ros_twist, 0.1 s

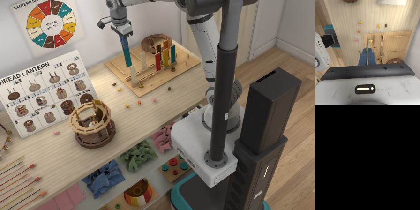R 534 173 325, 1 0 -100, 100 5 1, 4. Base. Camera -518 619 1092, 61 -33 -72, -56 -83 -9

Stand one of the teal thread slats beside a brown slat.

twist: {linear: {x: -0.130, y: 0.195, z: 0.014}, angular: {x: 0.02, y: 0.00, z: 0.04}}
gripper: {position: 0.000}
cmd_vel: {linear: {x: 0.000, y: 0.000}, angular: {z: 0.00}}
